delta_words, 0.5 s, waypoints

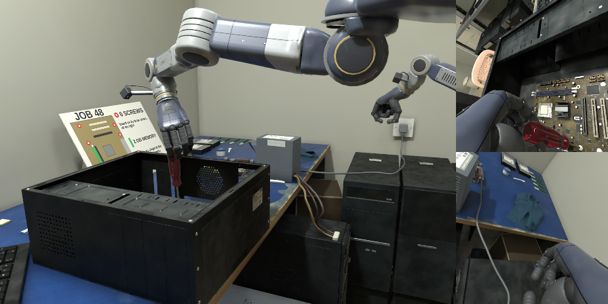R 563 219 1285, 0 100 0, -54 0 84, 8, tips 18 31 106, 18 63 108, 7 43 74, -10 40 66, -22 39 60. L -148 228 935, 15 98 14, -22 -10 97, 22, tips 17 -30 124, 23 -69 125, 5 -65 125, -13 -62 121, -28 -65 109. Base. Camera 411, 0 24 97, 100 2 0

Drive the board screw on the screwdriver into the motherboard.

R right 1 open 1t500500500i499500500m499500500r500500499l500500500 L left 1 down 2 near 2 tipaway 2 cw 52 tipleft 6 close 15t505464483i497529488m500510496r500500500l500499500 B500500500
